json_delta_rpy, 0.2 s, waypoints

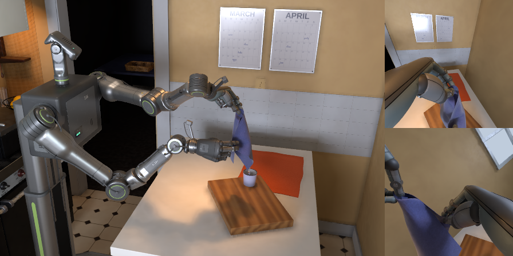R 860 -31 1284, 76 62 -20, 65 -73 22, 0, tips 17 47 149, 30 59 149, 8 61 150, -12 51 67, -26 50 60. L 858 31 1420, 61 15 -78, 4 -99 -15, 0, tips 18 -48 147, 27 -66 148, 7 -65 148, -12 -51 67, -26 -50 60. Camera 1033 -1508 1992, -22 89 -39, 97 24 1

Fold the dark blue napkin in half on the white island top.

{"right": {"position": {"x": -1.5, "y": 0.3, "z": -0.4}, "rotation": {"roll": -0.4, "pitch": 0.4, "yaw": 0.0}, "thumb": {"thumb_x": 2.3, "thumb_y": 18.4, "thumb_z": -6.4}, "index": {"index_x": -3.4, "index_y": -8.9, "index_z": -3.6}, "middle": {"middle_x": -1.2, "middle_y": -8.5, "middle_z": -4.3}, "ring": {"ring_x": -0.4, "ring_y": 0.0, "ring_z": 0.2}, "little": {"little_x": 0.5, "little_y": -0.1, "little_z": 0.1}}, "left": {"position": {"x": -1.1, "y": -0.1, "z": -1.0}, "rotation": {"roll": 0.0, "pitch": 0.1, "yaw": -1.5}, "thumb": {"thumb_x": 1.2, "thumb_y": -12.0, "thumb_z": -4.2}, "index": {"index_x": -0.7, "index_y": 4.4, "index_z": -1.4}, "middle": {"middle_x": 0.3, "middle_y": 5.2, "middle_z": -2.8}, "ring": {"ring_x": 0.0, "ring_y": 0.0, "ring_z": 0.3}, "little": {"little_x": 0.8, "little_y": 0.8, "little_z": 0.2}}}
